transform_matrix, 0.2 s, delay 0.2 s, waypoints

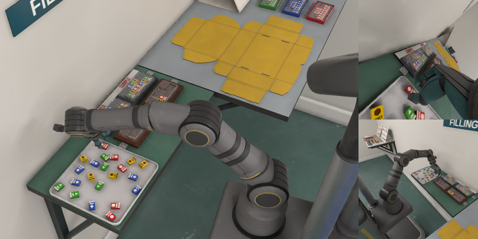R 545 -46 832, 0 0 -100, -9 -100 0, 13, tips 13 21 105, 13 57 106, 6 36 62. Base. Camera 72 717 1829, 21 -66 -72, -95 -31 1
matrix: 0.996 -0.085 0.004 0.545 -0.085 -0.996 0.001 -0.046 0.004 -0.002 -1.000 0.832; gripper: 0.013; thumb: 0.013 0.021 0.105; index: 0.013 0.057 0.106; middle: 0.006 0.036 0.062
base: 0.000 0.000 0.000

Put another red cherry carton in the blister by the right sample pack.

matrix: 0.997 -0.082 0.005 0.546 -0.082 -0.997 0.004 -0.033 0.005 -0.005 -1.000 0.829
